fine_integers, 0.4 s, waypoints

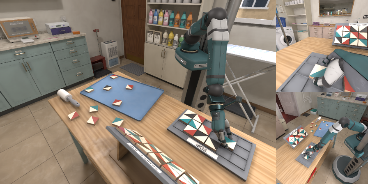R 174 694 33, -39 51 -76, 80 60 -1, 28, tips 15 17 124, 16 75 126, 6 45 63. Base. Camera 615 986 554, -12 -81 -58, -99 15 -1
17367,69375,3322,-11100,-22193,-3999,2772,1522,1706,12421,1560,7473,12557,644,4482,6268,0,0,0

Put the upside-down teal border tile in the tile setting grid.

17459,69366,3438,-11105,-22194,-4005,2915,1532,1496,12427,1559,7718,12579,643,4486,6345,-13,1,-1
